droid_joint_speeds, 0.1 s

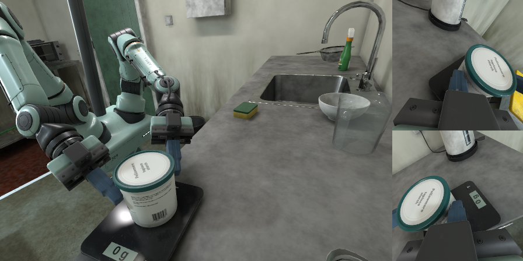R joints 56 0 26 119 118 17 -133, 424 -414 1000, 85 -9 -52, -22 -96 -18, 0. L joints -63 58 -42 73 -85 -26 101, 485 -303 999, 49 -73 -48, -74 -64 21, 0. Torso joints 292. Camera 713 -594 1284, -44 76 -48, 89 46 -9

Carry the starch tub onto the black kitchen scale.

[0.00, 0.01, 0.00, -0.01, 0.01, -0.01, -0.01, 1.00, 0.01, 0.00, 0.00, -0.01, -0.01, 0.00, 0.01, 1.00, 0.000]
